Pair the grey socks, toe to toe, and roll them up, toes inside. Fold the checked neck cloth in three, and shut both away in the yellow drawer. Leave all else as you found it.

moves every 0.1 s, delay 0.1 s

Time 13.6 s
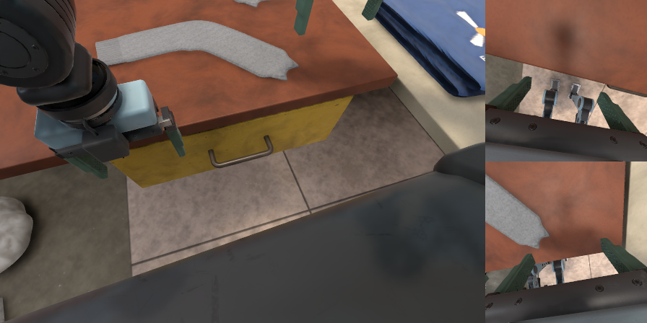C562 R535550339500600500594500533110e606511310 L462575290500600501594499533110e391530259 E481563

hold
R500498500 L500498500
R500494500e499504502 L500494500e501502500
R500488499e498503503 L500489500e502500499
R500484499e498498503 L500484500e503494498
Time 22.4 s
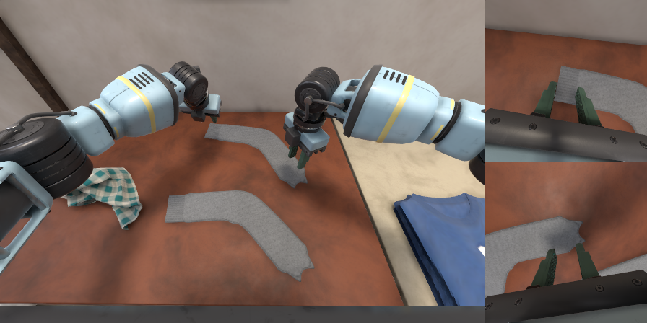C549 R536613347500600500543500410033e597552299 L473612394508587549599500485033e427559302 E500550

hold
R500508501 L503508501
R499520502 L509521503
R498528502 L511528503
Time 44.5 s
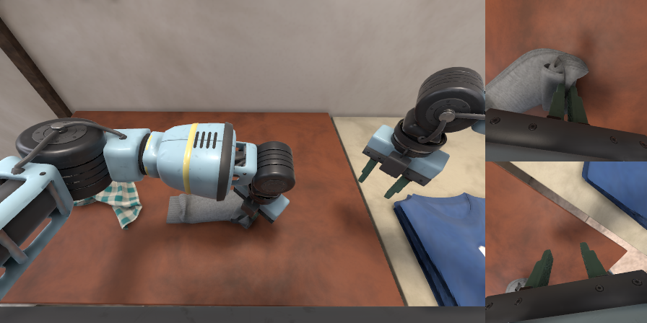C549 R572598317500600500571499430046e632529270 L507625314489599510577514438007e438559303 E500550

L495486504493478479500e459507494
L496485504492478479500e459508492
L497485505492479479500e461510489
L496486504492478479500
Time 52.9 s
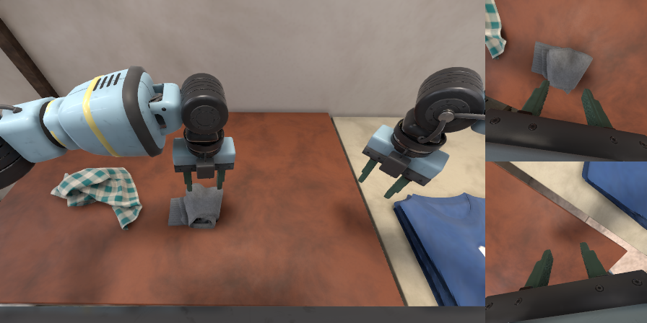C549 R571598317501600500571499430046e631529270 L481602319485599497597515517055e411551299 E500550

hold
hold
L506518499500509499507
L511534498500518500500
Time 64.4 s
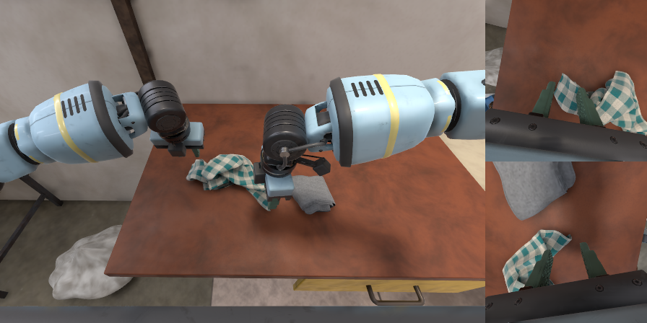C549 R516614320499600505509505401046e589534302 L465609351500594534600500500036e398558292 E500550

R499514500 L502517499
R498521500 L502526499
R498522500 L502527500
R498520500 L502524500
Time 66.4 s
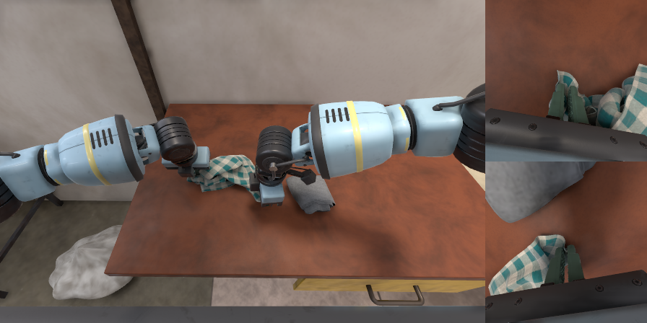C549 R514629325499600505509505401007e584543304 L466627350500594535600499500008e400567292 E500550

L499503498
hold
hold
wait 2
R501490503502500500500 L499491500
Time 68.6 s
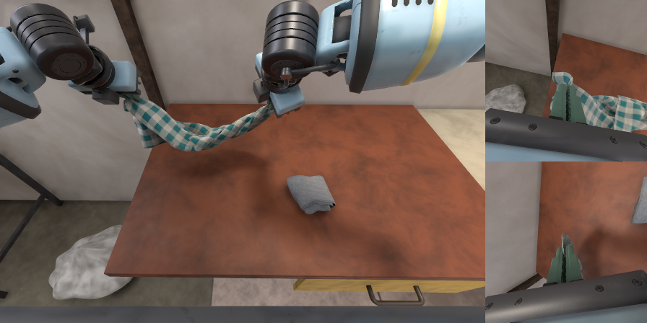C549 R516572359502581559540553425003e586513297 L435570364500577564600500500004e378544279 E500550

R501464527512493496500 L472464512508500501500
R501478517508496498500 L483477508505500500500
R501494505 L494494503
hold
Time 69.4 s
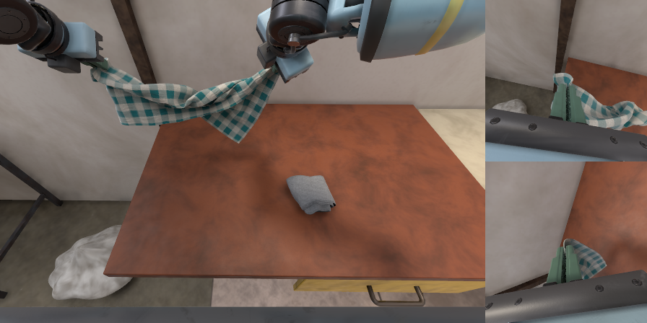C549 R517557369500570572550562440003e586507295 L424555369499569572600500500004e374540274 E500550

hold
hold
hold
hold
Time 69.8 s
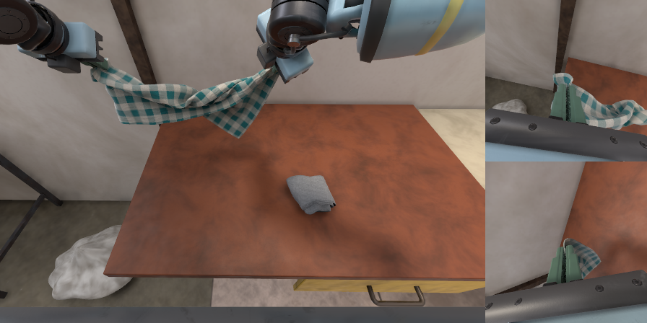C549 R517557369500570572550562440003e586507295 L424555369499569572600500501004e374540274 E500550

hold
hold
hold
hold
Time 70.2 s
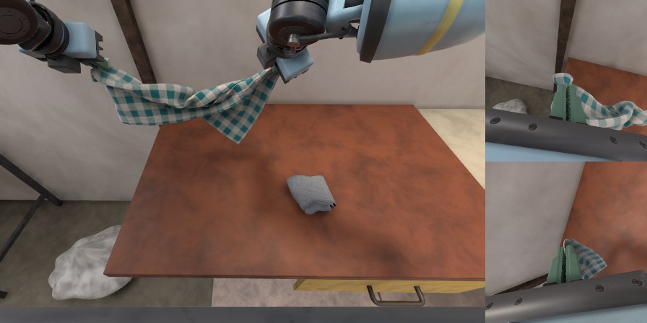C549 R517557369500570572550562439003e586507295 L424555369499569572600500501004e374540274 E500550

hold
hold
hold
hold
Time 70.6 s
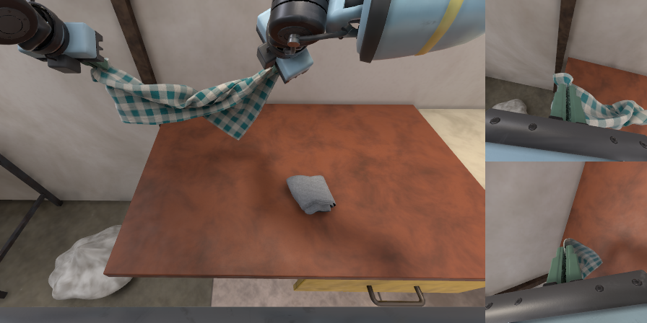C549 R517557369500570572550562439003e586508295 L424555369499569572600500501004e374540274 E500550

hold
hold
hold
hold
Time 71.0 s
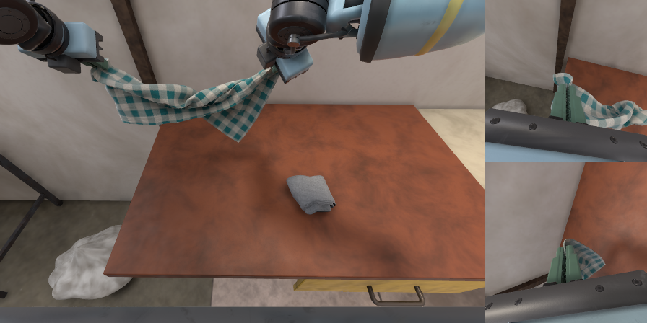C549 R517557369500570572550562439003e586508295 L424555369499569572600500500004e374540274 E500550

hold
hold
R503516500 L497516500499500500500
R506532499499499500500 L494532498
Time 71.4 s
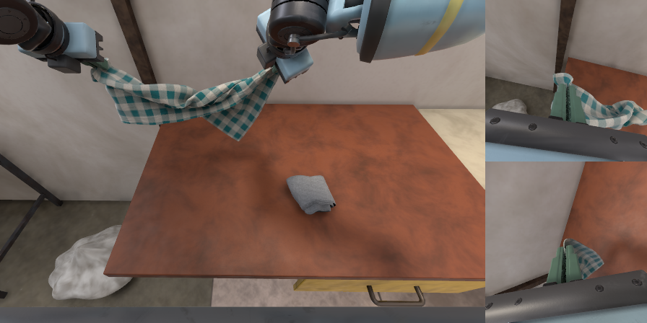C549 R517557369500570572550562439003e586508295 L424555369499569572600500500004e374540274 E500550

R506539495498500500500 L494539494498500500500e492511490
R504537489498500500500 L496537489498500500500
R502536482497500500500 L498535482497500500500
R501535477495500499500 L499535477495500500500
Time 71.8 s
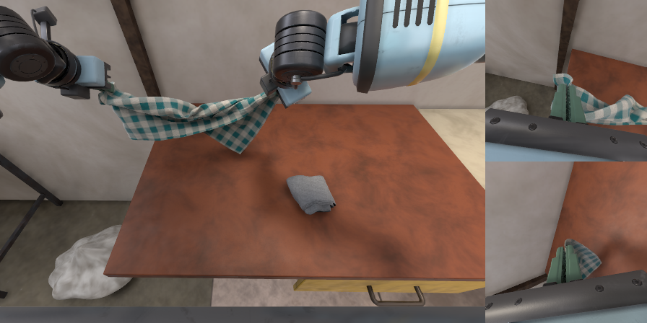C549 R519573367500571570550561438003e588514297 L422570366500571570600500501004e371545270 E500550

R500533473494501497500e497506503 L499533473494500500500
R500532471492502496500e493504504 L500532470492500500500
R499530467490503495500 L500529467490500500500
R499529465489503493500 L500528466488500500500
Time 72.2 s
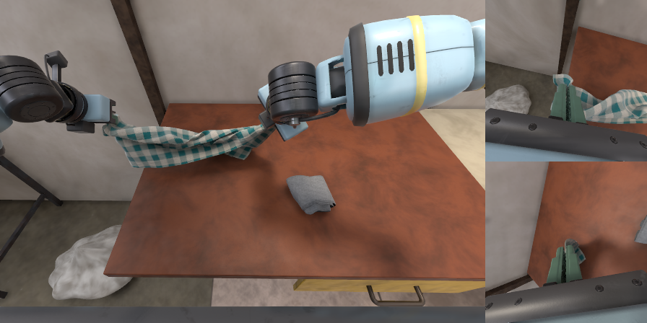C549 R519588355503577563551553433003e587518299 L422586355500577563600500501004e368549265 E500550

R499528465489503492500 L500527465488500500500
R499527465488503492500 L500527464488500500500
R500527464488503492500 L500527464488500500500
R500527464489503492500e482509506 L500527464487500500500e495500491
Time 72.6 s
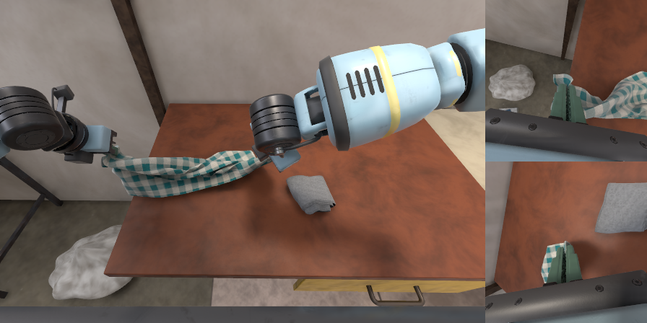C549 R519600340515586549553535423003e581522302 L422598339500587549600500500004e365551260 E500550

R500527464489503492500e481511506 L500526464487500500500
R500526465488503492500e481512505 L500525465488500500500
R499525465489503493500 L500525465489500500500
R499521467491503495500 L500522466491500500500
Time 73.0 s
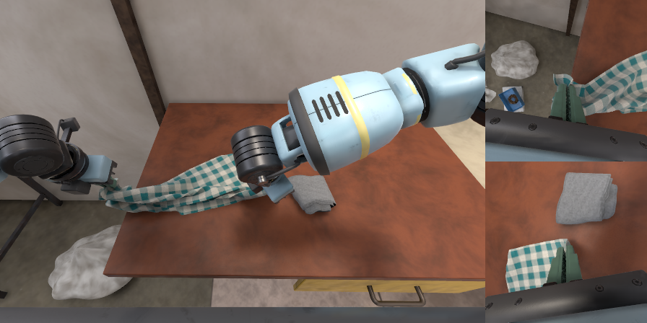C549 R519612324528590533553514416003e573527304 L422610323500595532600500500004e363552256 E500550

R500522467492502496500 L500521466492500500500
R500517469494501498500 L500516469494500500500
R500514470 L500514471496500500500
R499512471498500501500 L500512472498500500500
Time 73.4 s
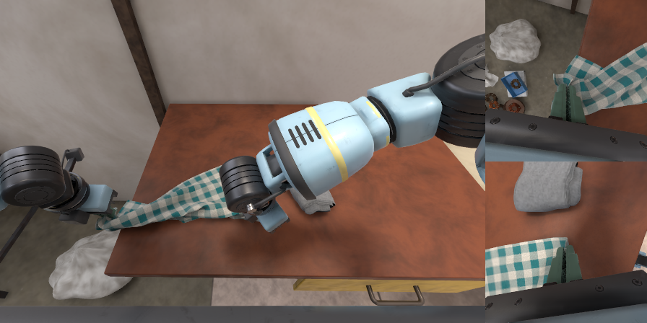C549 R519622310535591521550501414003e568533305 L422619309500598520600500501004e361553251 E500550

R499511472498500502500 L499511472498500500500
R500511474498500502500 L500510473499500500539
R500506484 L499506484
hold
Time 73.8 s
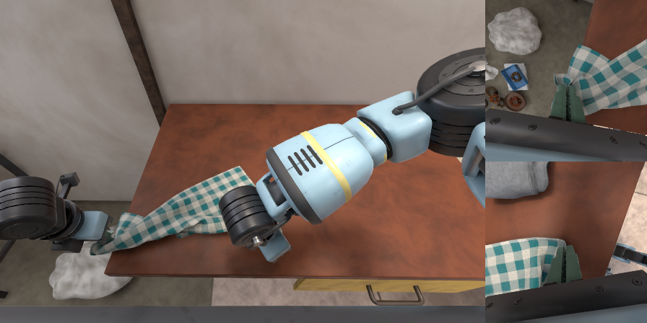C549 R519627297533593519550500414003e567538306 L422624297500598518600500501009e359554245 E500550

R500501500 L498501500
hold
L498500500
L498497501499501500500
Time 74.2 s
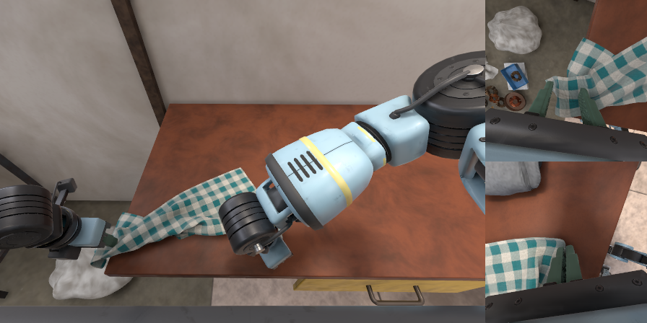C549 R519627296533593519550500414003e566538306 L421625295500598518600500501043e359553243 E500550

L502484507498506501500
L507471514497511501500
L512468518497514501500
R500500500 L516472520498515501500
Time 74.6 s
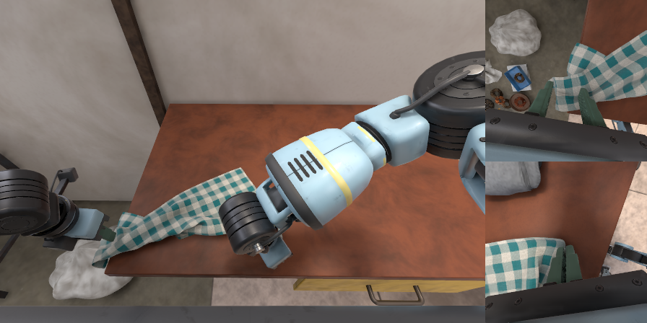C549 R519627296533593519550500414003e566538306 L422618298500599515600501492043e359552246 E500550

L523480522498518500500e513499532
L529488525499520499500e515498535
Re499497500 L535495527500523498500e520503537
L539499528500524497500
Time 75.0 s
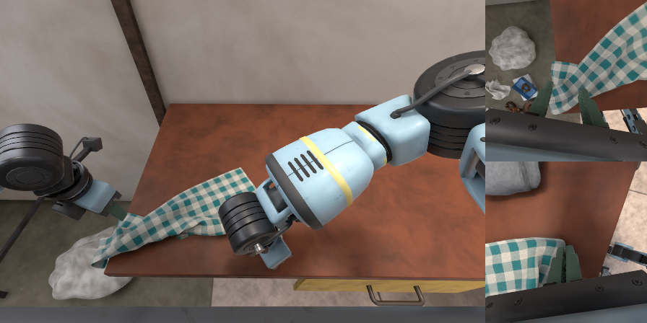C549 R519627296533593519550500414003e566538306 L432609308504599512594501465043e364551259 E500550

L541502529500525497500
L541503528500525497500
L542502528500525496500
L542502528500525496500
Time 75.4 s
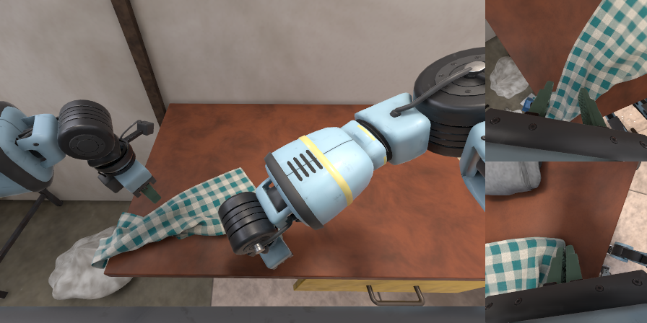C549 R519627296533593519550500414003e566537306 L449609320512599509574498433043e376555275 E500550

L541502528501525497500e534502529
L540501528501525497500e536501528
L540501528500524496500e538502525
L541502527500525496500
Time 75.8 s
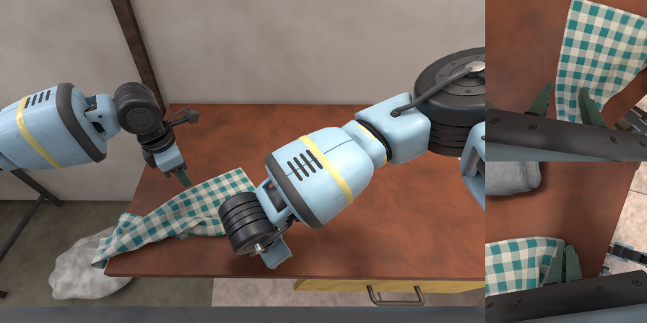C549 R519627296533593519550500414003e566537306 L467609333519598504543495410043e392556289 E500550

L540501527501525497500
L540503527501525497500
L540502527501525496500
L537502525500523497500
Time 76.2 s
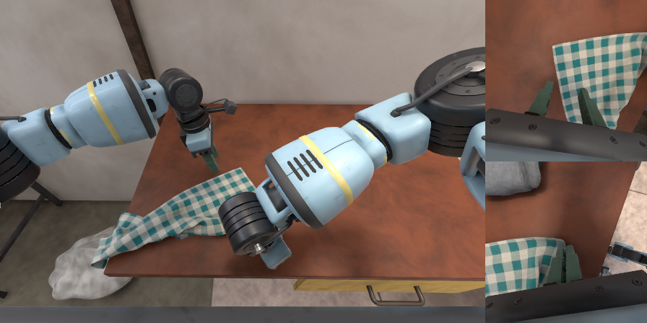C549 R519627296533593519550500414003e566537306 L486610345524597496506494400043e412557299 E500550

L522501516500514498500
L507500505501505499500
hold
hold
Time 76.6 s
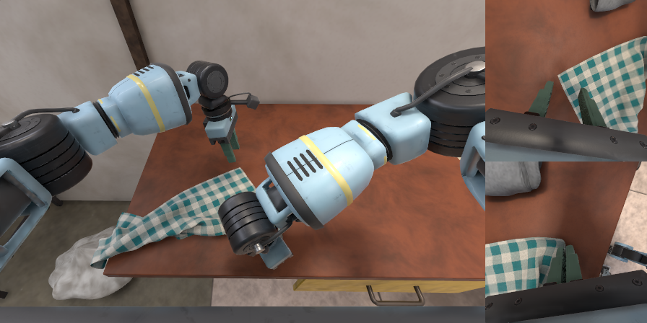C549 R519627296533593519550500414003e566537306 L496610352525596490483495402043e427557302 E500550

hold
hold
hold
R501500501
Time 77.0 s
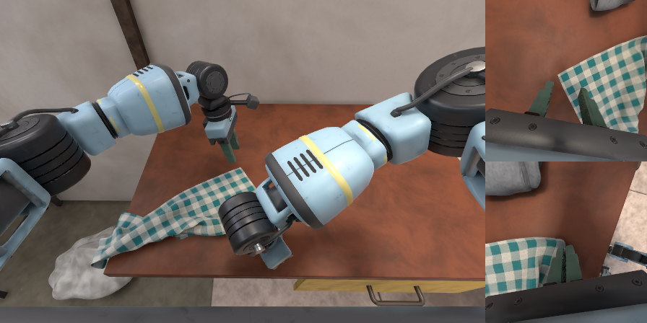C549 R519627296533593519550500414003e566537306 L496610352525596491483495402043e427557302 E500550

hold
hold
R500501500
hold
L501508501500499500497
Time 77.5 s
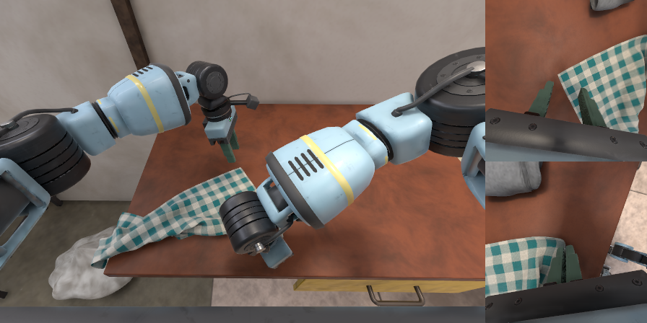C549 R520627296533593519550500414003e566537306 L496610352525596491483495402043e427557302 E500550

L504522502500497500500
L505530502500496500500
L504529502500497500500
L503525502e508508499
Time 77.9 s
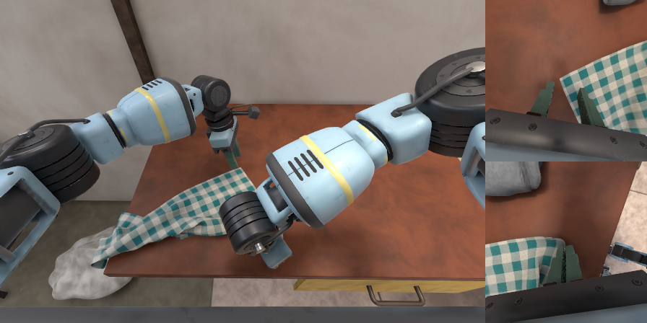C549 R520627296533593519550500414003e566537306 L497620353525596492487495401040e429562302 E500550

L501522500500499500500
L500515499500499500492
R500500500 L500507498
L500502496500500500489
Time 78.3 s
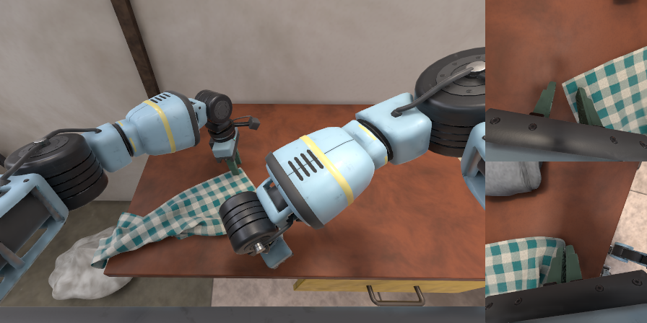C549 R520627296533593519550500414003e566537306 L498627354526596492489495401032e432565301 E500550

L500502495
L499502494499500500492
L499502494
L499501495499501501492
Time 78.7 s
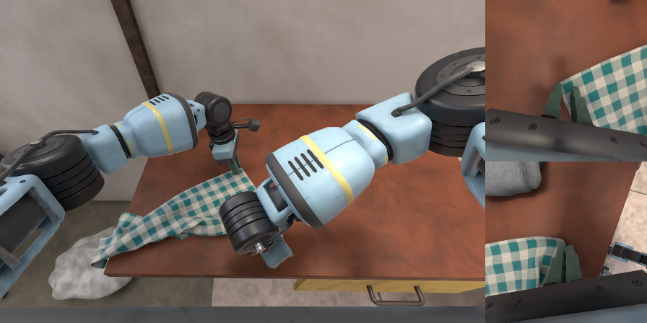C549 R520627296533593519550500414003e566537306 L498627352526596493489495401016e430566301 E500550

L499501495
L499502496500500500495
L500502496
L500502497
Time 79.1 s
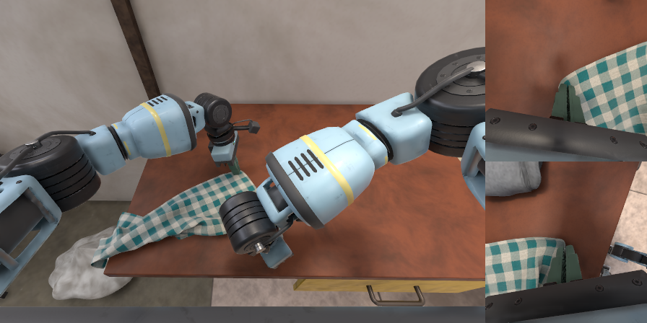C549 R520627296533593519550500414003e566537306 L497627350525596492488495401002e428566301 E500550

hold
L499501499
hold
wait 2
R502489501498501505500 L497487498504497503500
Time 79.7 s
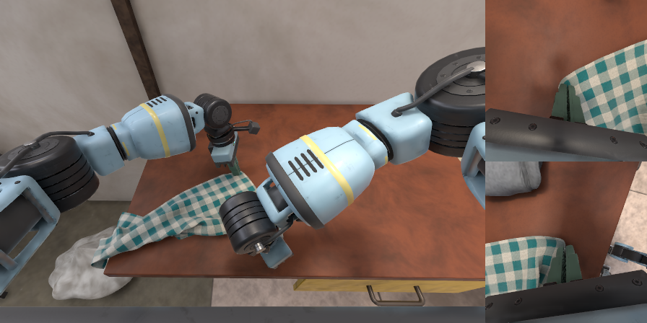C549 R520627296533593519550500414003e566537306 L497627349525596492488495401002e428566300 E500550

R504477502495502510500 L494472497508494506500
R506471504494501511500 L493462497509492506500
R507469505495498509500 L493462496507490504500e483476502
R507465509497494505500 L491460497505486502500
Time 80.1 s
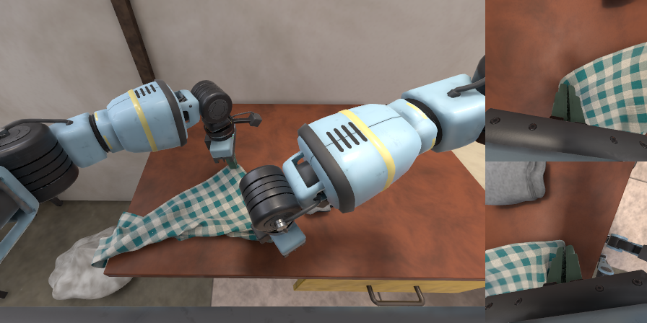C549 R522617297520597512549500413003e578532304 L495615348519598505498505400002e422560301 E500550

R508461512500490502500 L489459496504482500500
R509457514502487499500e518471488 L488456495503479497500
R510455515502485497500e515469487 L487454495502477496500
R510454516503484497500e515472486 L487454495502477496500e491486498
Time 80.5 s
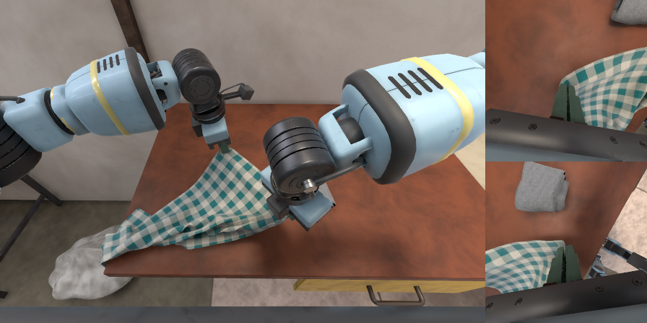C549 R525599303516597515563502423003e589522299 L490597346518597516527510404001e413551300 E500550

R511456517503484497500e516476485 L487455495501476496500e484480496
R511456517503484496500 L487457494501476495500
R510453516503484497500 L487452494502477496500
R509453515503485497500 L488453493502478496500
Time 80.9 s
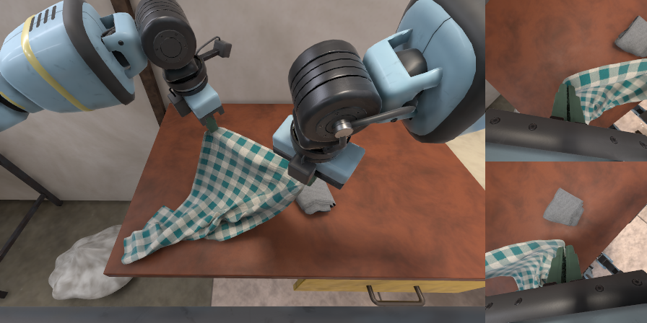C549 R530578310516596524580501441003e596511293 L484576343517595524560510420001e406541298 E500550

R508454514503486497500 L489454493502478496500
R506453512503486498500e510482484 L490453492501480496500e496473495
R506452511503487498500e508482484 L492452491501482497500
R504451509503488498500e506485486 L493451489502483497500
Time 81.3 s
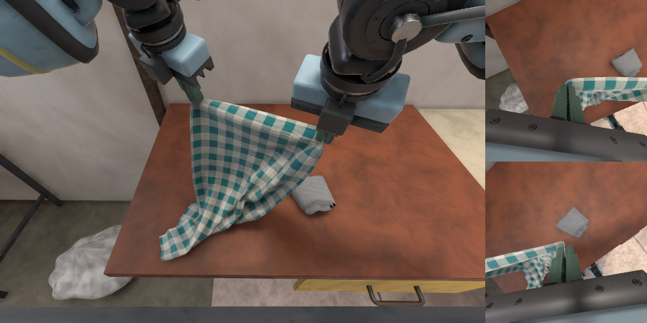C549 R533557316513594531592501460003e602503286 L479555339514594532582507443001e403531296 E500550

R503452507503489499500e504487488 L495452488502484498500
R502451506503490499500e502486488 L495451487502485498500e504465491
R502450506502491499500e499485489 L496450486502486498500e503458486
R501451505502491499500e497487491 L496450486502486498500e504455482
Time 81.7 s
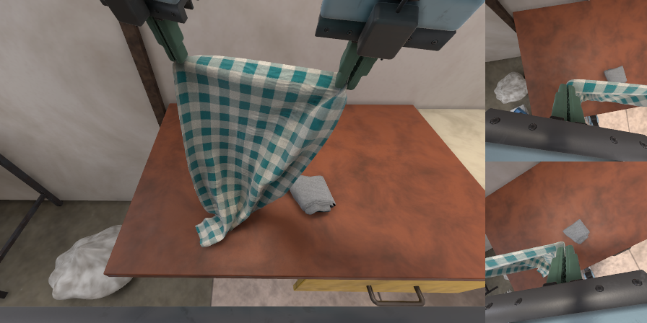C549 R534535319509592537597501475003e604497280 L477533333509592537593505465001e404517293 E500550

R501450505503490499500e496487491 L497449486502486498500e507459482
R501451505503490499500e494487492 L496450486502486498500e510467485
R501450505503491499500e492486493 L496450486502486498500e512471486
R501450505502491499500e490486493 L496451486502487498500e514472486
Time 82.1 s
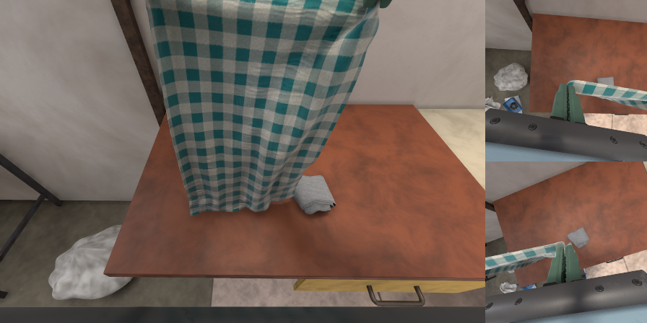C549 R535513321503591541600501490003e602491276 L476511327504591542599502486001e407499285 E500550

R501454504502492499500e489487494 L496454486502488498500e514474486
R502473503502495499500e493492496 L497472492501492499500e509484491
L499491498
R501501502
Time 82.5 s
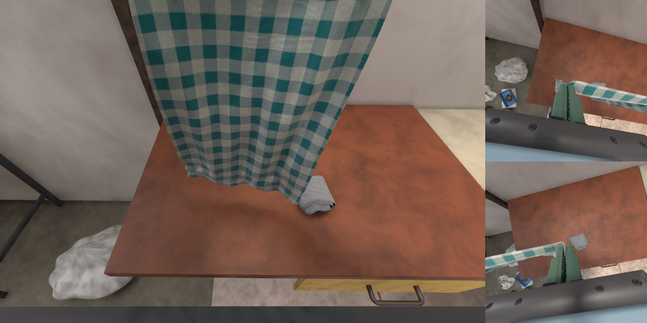C549 R535497323500590544600500501004e598486274 L475495322501590544600499500001e412489280 E500550

R501501502500501500500
hold
hold
hold
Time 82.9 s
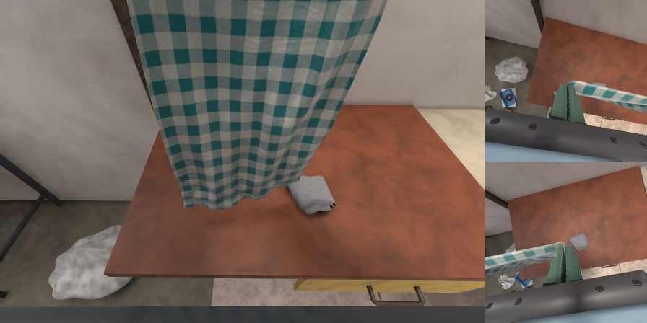C549 R535497323499590544600500501003e598486273 L475495322500590544600500500001e413489280 E500550

hold
hold
hold
hold
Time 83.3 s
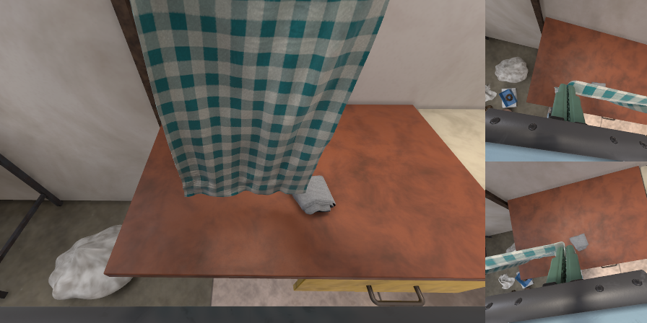C549 R535497323499590544600500501003e598486273 L475495322500590544600500500001e413489280 E500550

hold
hold
hold
hold
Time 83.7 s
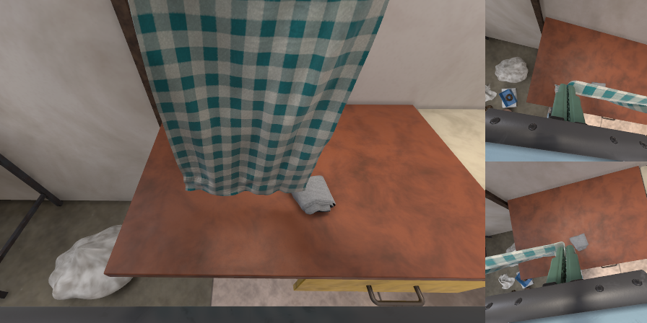C549 R535497323499590544600500501003e598486273 L475495322500590544600500500001e413489280 E500550

hold
hold
hold
hold
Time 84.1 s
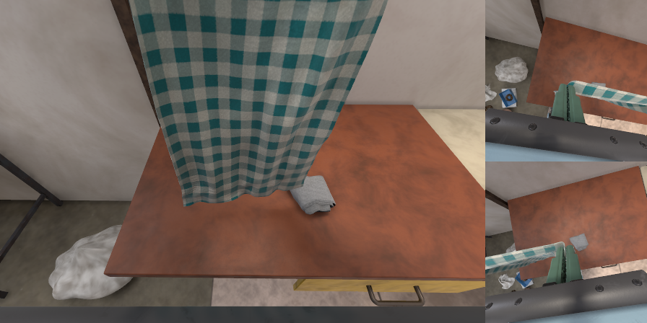C549 R535497323499590544600500501003e598486273 L475495322500590544600500500001e413489280 E500550

hold
hold
hold
hold
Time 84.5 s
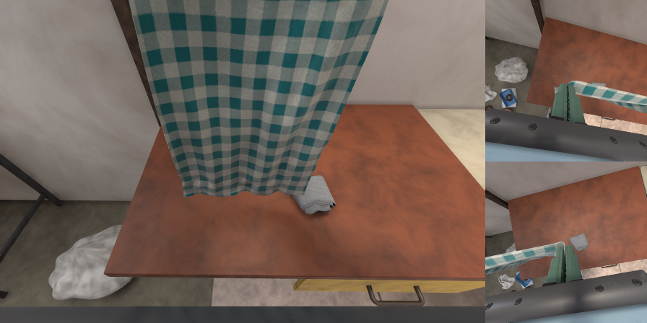C549 R535497323499590544600500501003e598486273 L475495322500590544600500500001e413489280 E500550

hold
hold
hold
hold
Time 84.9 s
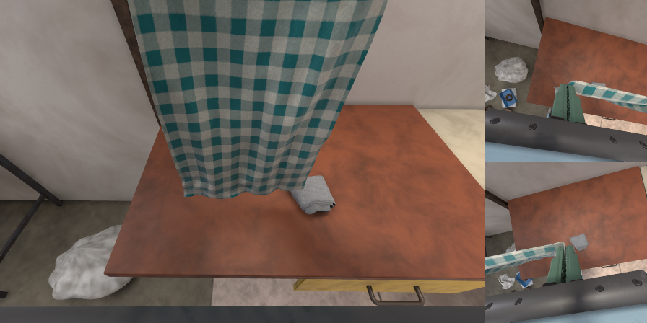C549 R535497323499590544600500501003e598486273 L475495322500590544600500500001e413489280 E500550

B499498500
B498496500
B497493500
B496490500
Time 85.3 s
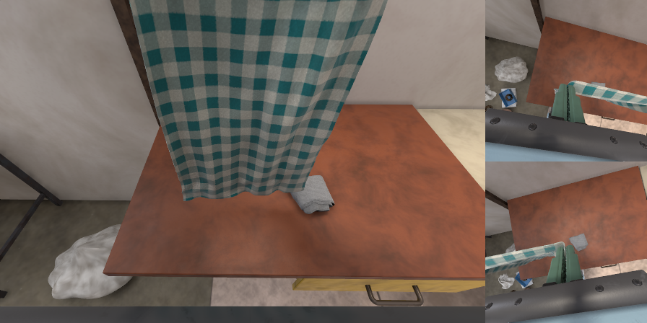C549 R535497323499590544600500501003e598486273 L475495322500590544600499500001e412489280 E500550

B495487500
B494484500
B493481500
B491479500
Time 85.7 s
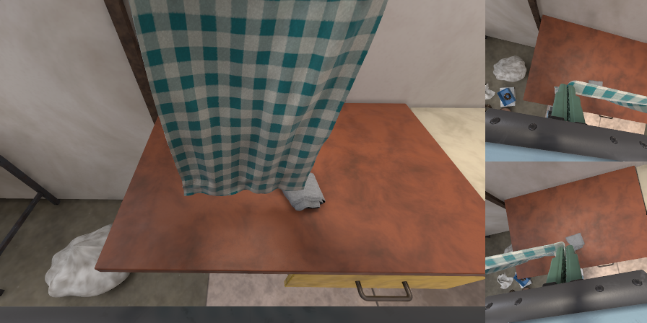C549 R535497323499590544600500501003e597486274 L475495322501590544600499500001e412489280 E500550

B490476500
B489474500
L499501500 B489472500
B488470500
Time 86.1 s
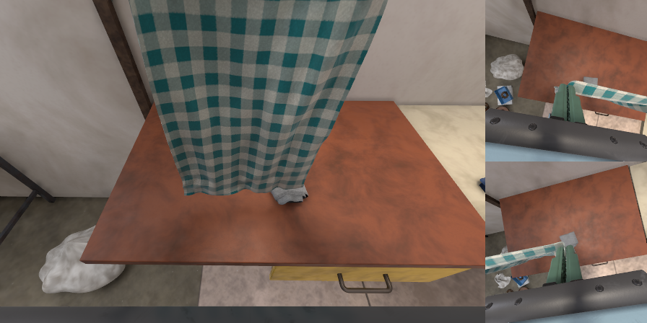C549 R535497323499590544600500501003e597486274 L475495322500590544600499500001e411489280 E500550

B487468500
B486467500
B486465500
B485464500
